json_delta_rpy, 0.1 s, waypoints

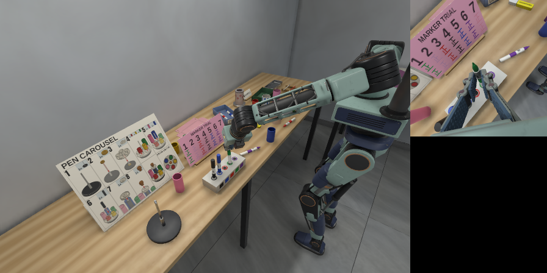R 397 465 898, 46 -31 -83, -58 -82 -1, 13. Base. Camera -34 1035 1491, 57 -57 -60, -74 -66 -8

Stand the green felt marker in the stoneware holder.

{"arm": {"position": {"x": 2.5, "y": -1.9, "z": -5.0}, "rotation": {"roll": -0.6, "pitch": 0.4, "yaw": 0.1}, "grip": 0.00}, "base": {"forward": -0.4, "left": -0.1, "turn_left": 0.0}}
